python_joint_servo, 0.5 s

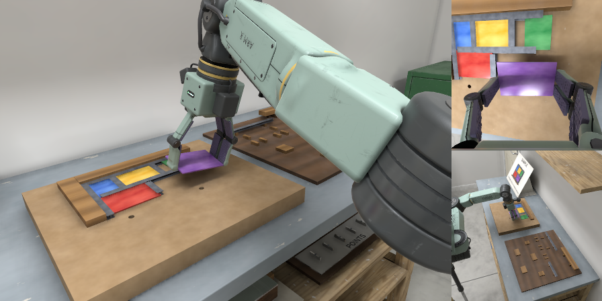R joints -93 99 69 110 88 97 -19, 626 306 77, 22 17 -96, 3 -99 -17, 87. Torso joints 598. Base. Camera 174 593 313, 73 -57 -39, -62 -78 -3
arm.servo_j([-1.627, 1.725, 1.206, 1.922, 1.530, 1.698, -0.328])
arm.gripper.move(0.087)
torso.move(0.598)
base.move(0.000, 0.000, 0.000)

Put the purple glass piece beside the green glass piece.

arm.servo_j([-1.518, 1.809, 1.351, 1.668, 1.335, 1.738, -0.203])
arm.gripper.move(0.078)
torso.move(0.596)
